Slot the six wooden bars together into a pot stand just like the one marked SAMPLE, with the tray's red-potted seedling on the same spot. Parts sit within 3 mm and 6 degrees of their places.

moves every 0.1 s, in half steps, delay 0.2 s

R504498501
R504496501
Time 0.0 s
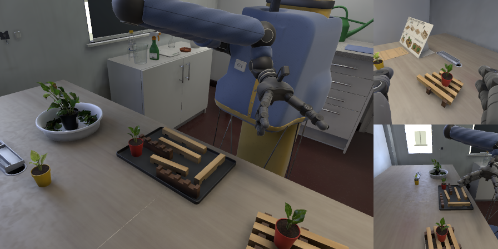C531 R576585394516533407402497482152t500408677i515590678m485590678e459521461

R504486501e491498503
R504472501e493482502
R504458501e492470504
R506450502e492464506
R504450501e490464505
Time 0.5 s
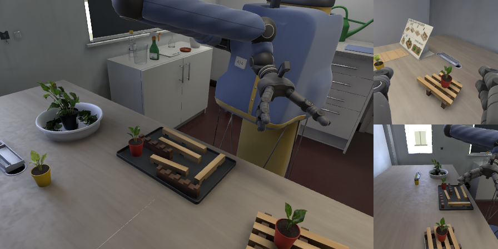C531 R576581394516533407402497482152t500408677i515590678m485590678e459518461

R504452499e490466505
R504456499e491470503
R504458501e491472503
R504460501e491472503
R504460501e491472503
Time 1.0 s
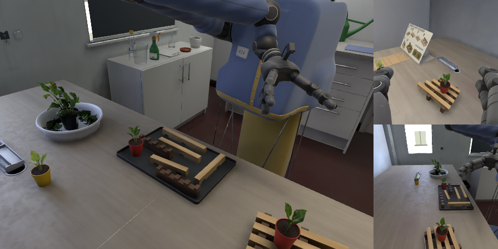C531 R577568394516533407402497482152t500408677i515590678m485590678e460505461

R504460501e491474503
R504462501e491476503
R504464499e491476503
R504464499e491476501
R504464501e491476501
